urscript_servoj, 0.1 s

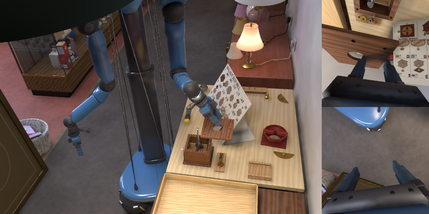R joints 78 -10 71 0 -62 0, 132 -449 726, 0 0 -100, 98 22 0, 94. L joints 3 -6 120 -33 -97 58, 430 354 1046, 20 55 -81, -94 34 -1, 49. Torso joints 831. Base. Camera 1626 31 2111, -79 3 -61, 12 99 -10
servoj([1.3529, -0.1685, 1.2476, -0.0004, -1.0754, -0.0043]) # right
rq_move(0) # right
servoj([0.0490, -0.1049, 2.0934, -0.5780, -1.6872, 1.0206]) # left
rq_move(123) # left
set_torso([0.831])
set_base([0.000, 0.000, 0.0000])

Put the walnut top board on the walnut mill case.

servoj([1.3535, -0.1685, 1.2475, 0.0001, -1.0755, -0.0052]) # right
servoj([-0.0980, -0.1622, 2.1851, -0.6257, -1.7946, 1.1145]) # left
rq_move(149) # left
set_base([0.000, 0.000, 0.0001])
